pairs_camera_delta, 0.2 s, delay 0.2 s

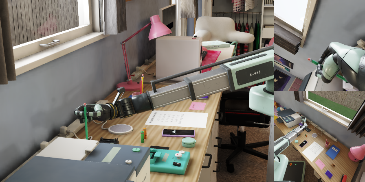R -184 86 1447, -15 18 -97, -99 -3 14, 0, tips 18 36 106, 19 54 108, 7 45 65, -10 40 60. Camera 1423, -2 -96 -27

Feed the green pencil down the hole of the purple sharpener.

position x=+1 y=+11 z=+3 rotation rx=+0.1 ry=+0.0 rz=+0.0 grip=+1 thumb thumb_x=+1 thumb_y=+4 thumb_z=-2 index index_x=+1 index_y=-3 index_z=-2 middle middle_x=+0 middle_y=+0 middle_z=+0 ring ring_x=+0 ring_y=+1 ring_z=+0
